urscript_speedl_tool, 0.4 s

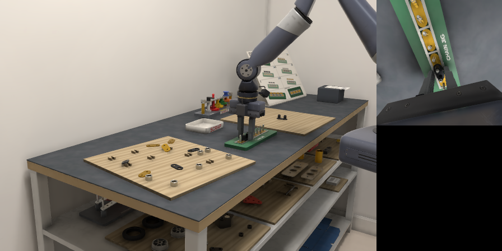R 196 352 1224, 0 100 1, 81 0 -59, 26. Base. Camera 381, 0 25 97, 100 -1 0

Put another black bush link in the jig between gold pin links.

speedl(in_tool([0.042, -0.016, -0.085, 0.00, 0.00, -0.02]), a=5)
rq_move(180)
set_base([0.000, 0.000, 0.000])
